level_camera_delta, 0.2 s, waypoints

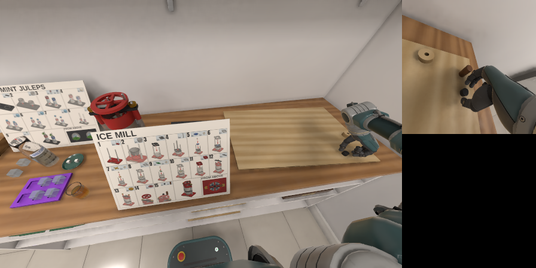R 678 518 348, 0 100 0, 90 -1 -43, 33, tips 15 22 125, 24 70 125, 6 71 125, -10 40 66, -21 39 59. Base. Head -9 49. Camera 556, 0 75 66, 100 0 0

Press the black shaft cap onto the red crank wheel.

R500509500500500500499t500500500i500500500m500500500r500499499l501500500 B500500500
